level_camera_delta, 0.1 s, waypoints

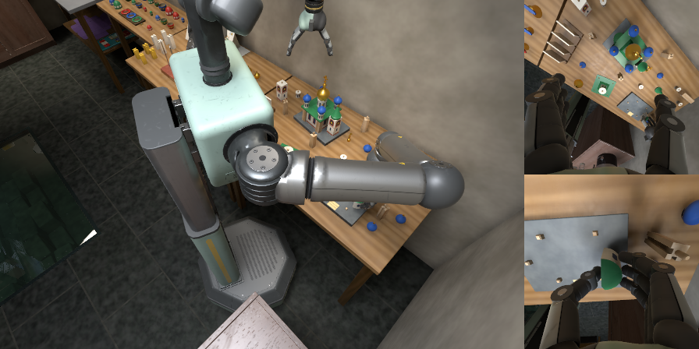R 327 988 552, -1 100 -2, 69 -1 -72, 25, tips 0 -21 145, 23 19 146, 0 22 147, -23 19 147. L 142 644 989, 0 100 0, 98 0 -21, 126, tips 0 76 145, 23 -74 147, 0 -74 147, -23 -74 147. Base. Camera 1865, -4 82 56, 100 5 0

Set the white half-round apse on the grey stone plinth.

R501505502498499500484t500502499i500499500m500496499r500500500 L500500501499501500500 B499500500
